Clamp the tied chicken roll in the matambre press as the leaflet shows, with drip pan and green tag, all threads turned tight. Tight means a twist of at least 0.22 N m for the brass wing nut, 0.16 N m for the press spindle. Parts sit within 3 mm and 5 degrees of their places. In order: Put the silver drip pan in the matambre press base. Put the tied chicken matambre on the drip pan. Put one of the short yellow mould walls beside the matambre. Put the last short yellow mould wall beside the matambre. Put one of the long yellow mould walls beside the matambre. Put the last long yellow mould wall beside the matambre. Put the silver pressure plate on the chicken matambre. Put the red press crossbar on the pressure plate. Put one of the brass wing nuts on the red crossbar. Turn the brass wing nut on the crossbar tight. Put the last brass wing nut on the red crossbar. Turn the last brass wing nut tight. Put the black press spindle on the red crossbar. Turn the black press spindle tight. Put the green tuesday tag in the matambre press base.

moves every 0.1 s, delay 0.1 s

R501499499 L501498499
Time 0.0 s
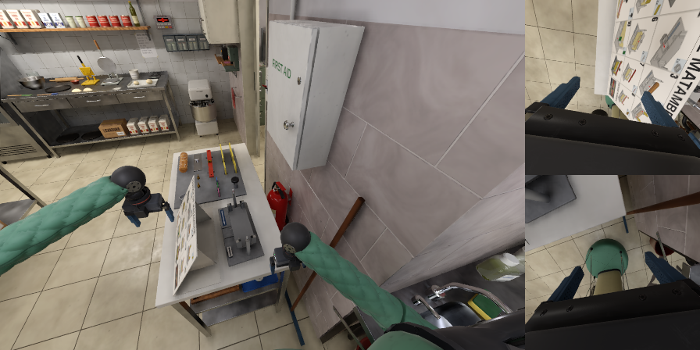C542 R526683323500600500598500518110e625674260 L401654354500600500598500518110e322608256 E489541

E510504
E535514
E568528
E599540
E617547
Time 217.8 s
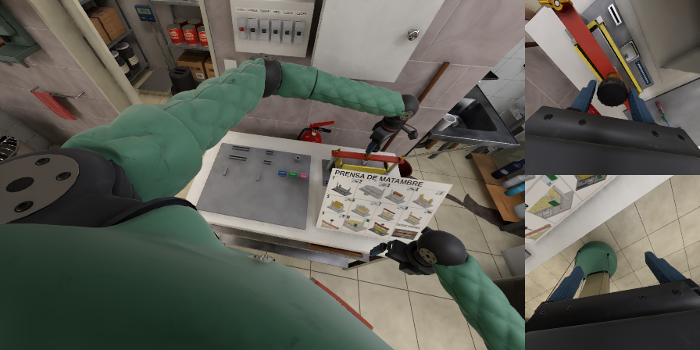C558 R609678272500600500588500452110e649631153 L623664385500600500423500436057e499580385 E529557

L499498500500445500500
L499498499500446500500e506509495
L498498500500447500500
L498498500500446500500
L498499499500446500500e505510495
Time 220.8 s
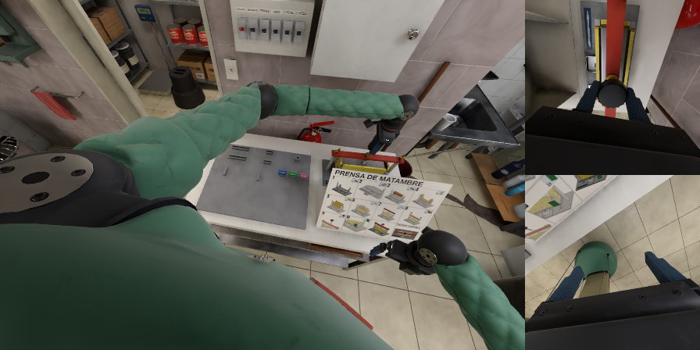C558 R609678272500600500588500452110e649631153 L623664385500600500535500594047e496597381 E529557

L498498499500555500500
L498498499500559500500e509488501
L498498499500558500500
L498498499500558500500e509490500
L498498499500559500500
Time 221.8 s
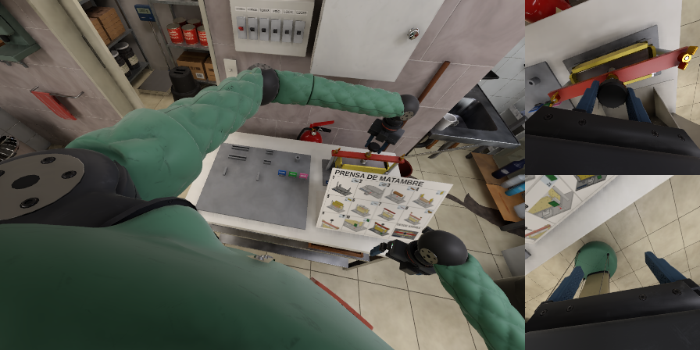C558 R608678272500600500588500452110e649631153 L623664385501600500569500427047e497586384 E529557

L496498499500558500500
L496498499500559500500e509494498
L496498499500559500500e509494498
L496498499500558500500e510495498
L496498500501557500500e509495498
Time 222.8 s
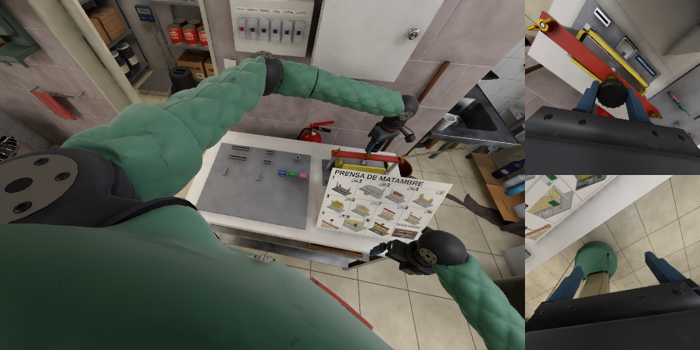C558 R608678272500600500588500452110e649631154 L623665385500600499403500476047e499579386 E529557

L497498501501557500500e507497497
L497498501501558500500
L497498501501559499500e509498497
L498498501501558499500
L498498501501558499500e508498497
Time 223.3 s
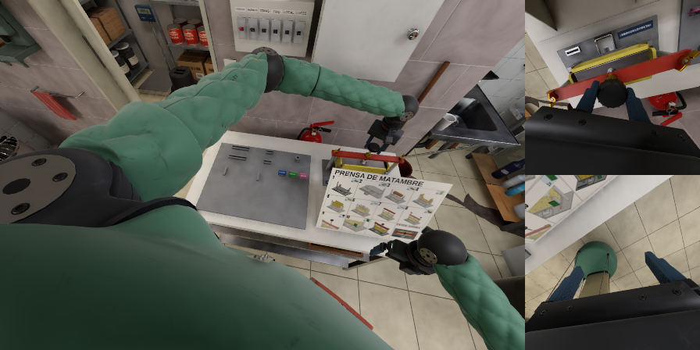C558 R608678272500600500588500452110e649632154 L623665385500600500429500570047e500576386 E529557

L498498501500555500500
L498498500500536500500
hold
L498498500500503500500
hold
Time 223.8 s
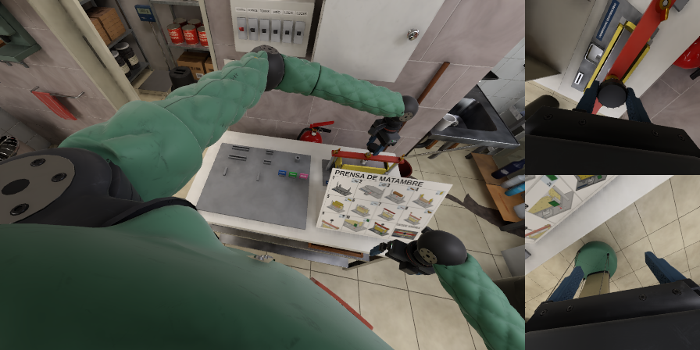C558 R608678272500600500588500452110e649631153 L623665385500600500483500599047e500575386 E529557

hold
L498498500500500500510
hold
hold
hold
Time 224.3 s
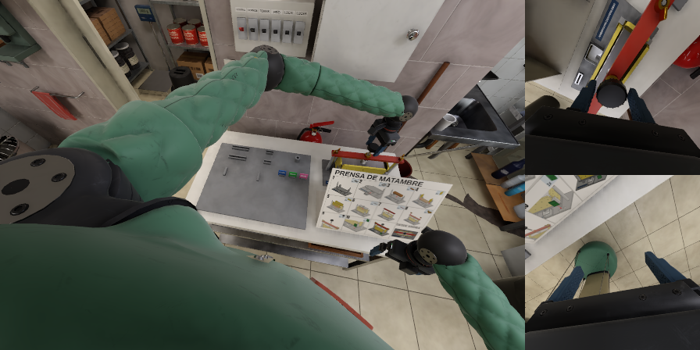C558 R609678272500600500588500452110e649631153 L623665386500600500484500599057e500575386 E529557

L499498499500496500500
L499498499500477500500e508503496
L499499499500456500500
L499498499500445500500
L498498499500442500500e505508496
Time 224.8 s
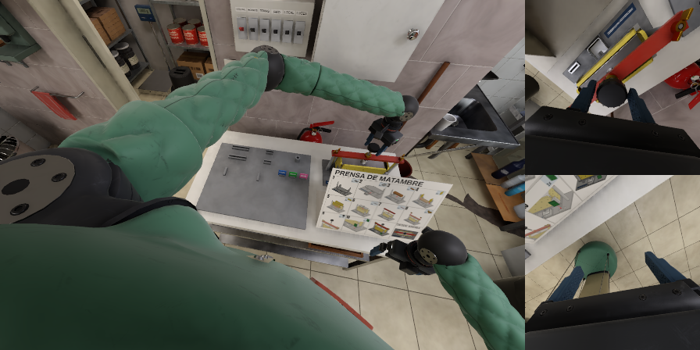C558 R609678272500600500588500452110e649631153 L623665385499600500445500584057e500575386 E529557

L498499500500443499500
L499498500500442500500e505506496
L498499499500442500500
L499498499501443500500
L498499499500443500500e507510495
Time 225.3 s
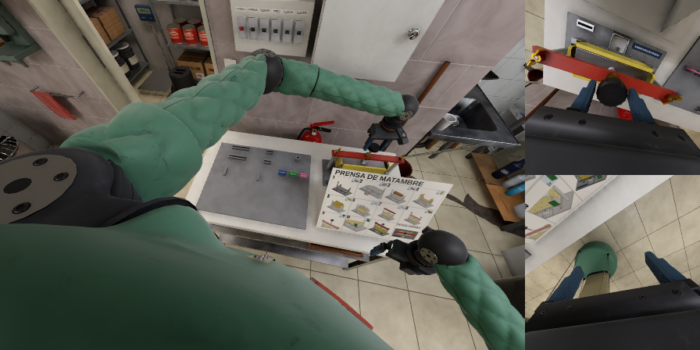C558 R609677272500600500588500452110e649631153 L623665385500600500400500496057e499577386 E529557

L499498500500442500500
L498498500500442500500e506509495
L498499499500443500500
L498498500500443500500e505507496
L498498499500443500500
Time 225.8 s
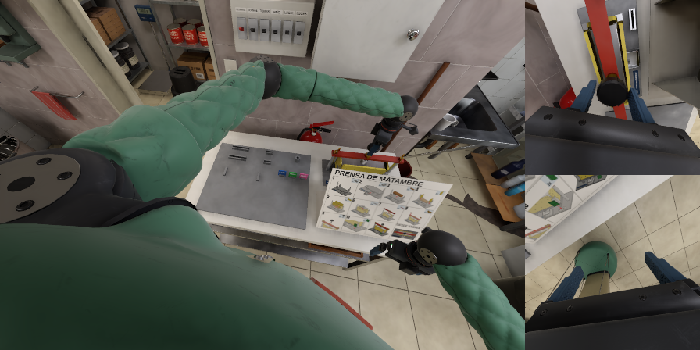C558 R609678272500600500588500452110e649631153 L623665385500600500454500411057e498581385 E529557

L499498500500443500500
L499499499500443499500e505510495
L498499499500443499500
L498498499500442500500
L498499500500442500500e506511494
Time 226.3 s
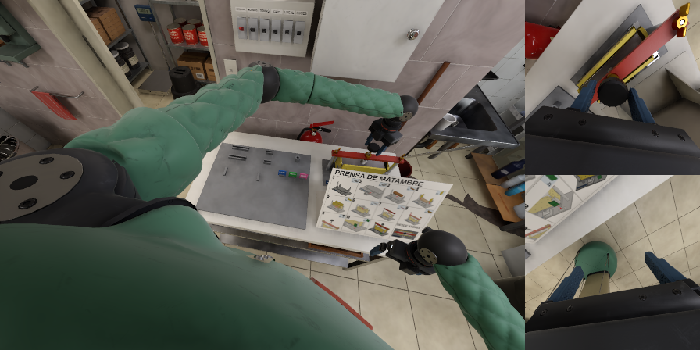C558 R609678272500600500588500452110e649631153 L623665385501600500552500415057e497585385 E529557

L499498500500442500500
L499498499500442499500e506509495
L498499499500443499500
L498498500500443500500
L498499499499442500500e506513493
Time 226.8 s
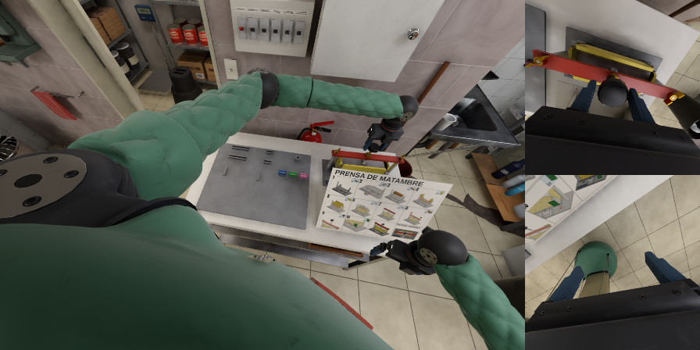C558 R609678272500600500588500452110e649631153 L623665386500600501600500501057e497589384 E529557

L499499499500442500500
L498498500500442500500
L498498499500443500500e506513492
L498499500500446500500
L499498500501466500500
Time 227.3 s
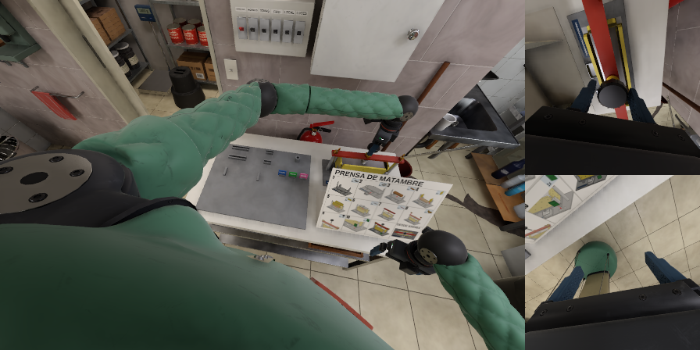C558 R609678272500600500588500452110e649631153 L623665385500600500549500587057e496596381 E529557

L499499499501487500500
hold
L498498499500500499500
hold
hold
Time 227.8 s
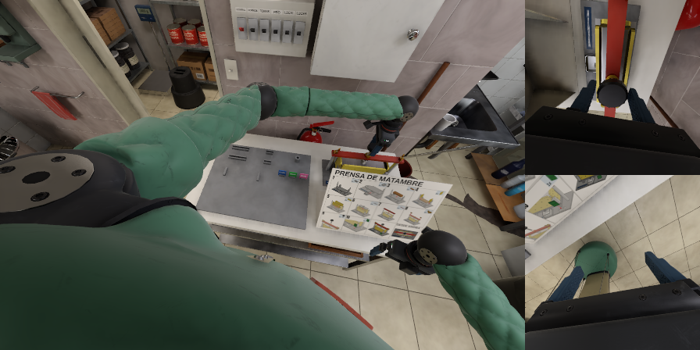C558 R609678272500600500588500452110e649631153 L623665385500600501530499595057e496598381 E529557

L499499499500500500460
L499499499500500500460
L499498499500500500460
L498498500
L498498499500500500490
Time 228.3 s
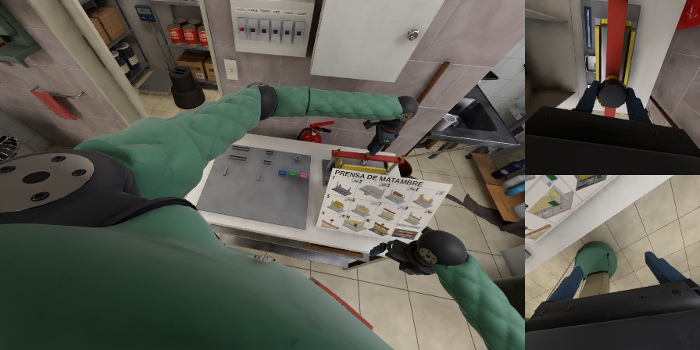C558 R609678272500600500588500452110e649631153 L623665385500600501530500595047e496598381 E529557

L498498499500500500490
L498498499500504500490
L498498499500523500500e509493500
L498498499500544500500
L498498499500555500500e509488501
L498498499500557500500
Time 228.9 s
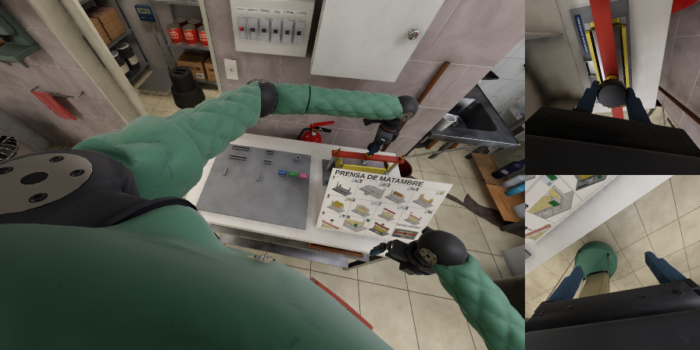C558 R609678272500600500588500452110e649631153 L623665385500600500559499581047e496595382 E529557

L498498499500557500500e509490500
L498498499501558500500
L498498499501558500500e509490500
L497498499501559500500
L497498499501557500500e509492499
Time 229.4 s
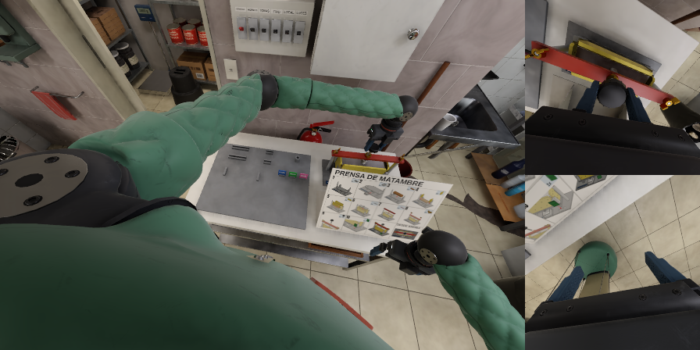C558 R608678272500600500588500452110e649631153 L623665385501600500600499491047e497589383 E529557

L497498499500557500500
L497498499500558500500e509491499
L497498499500559500500
L497498499501559500500
L496498499501558500500e509495498
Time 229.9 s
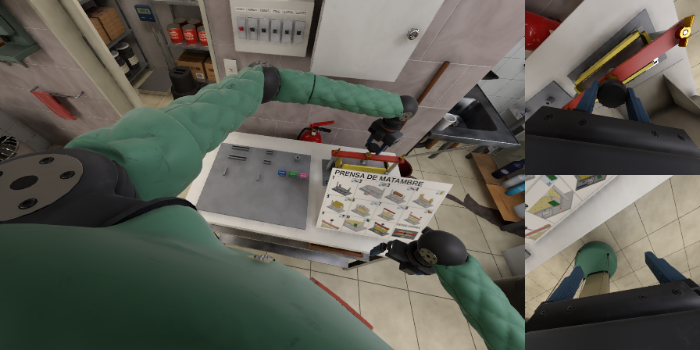C558 R608678272500600500588500452110e649631153 L623665385501600500543500410047e497584385 E529557

L496498499501558500500e509494498
L496498500501558500500e510493498
L496498500501558500500
L496498500501558500500
L496498500501558500500e509497497
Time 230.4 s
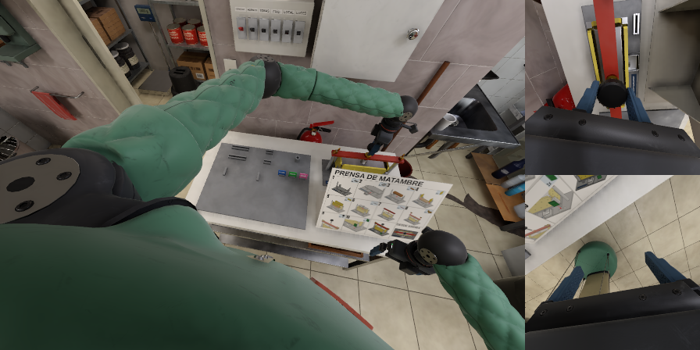C558 R608678272500600500588500452110e649631153 L623665385501600499445500417047e498581385 E529557

L497498501501557500500e510495497
L497498501501558500500
L497498501501558500500e507497497
L497498501501557499500
L497498501501558499500e509498497
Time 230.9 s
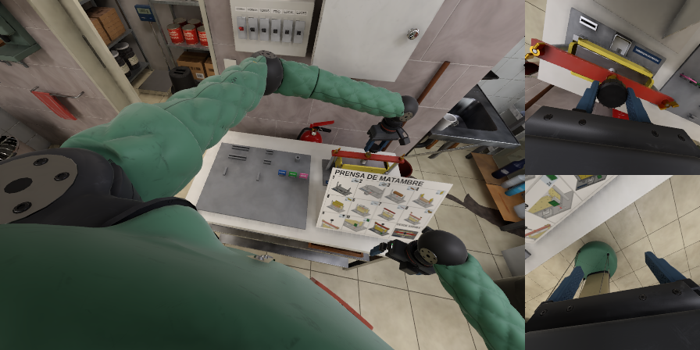C558 R608677272500600500588500452110e649631154 L623665385500600499400500506047e500578386 E529557

L498498501501557499500
L498498501501557499500e508498497
L498498501500557499500
L498498501500555499500e509500497
L498498500500535499500
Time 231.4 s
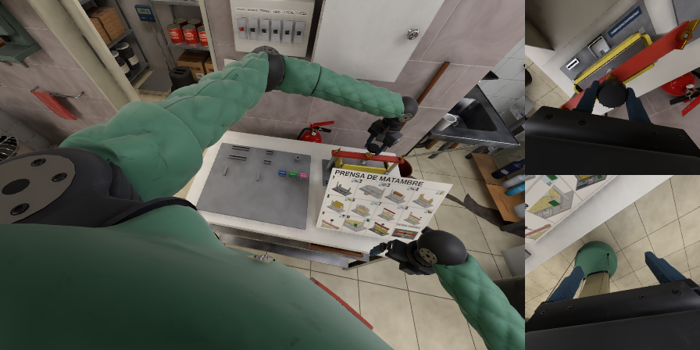C558 R608678272500600500588500452110e649631154 L623666385499600500454500589047e500575386 E529557

hold
hold
L498498500500500500500
hold
L498498500500500500510
hold
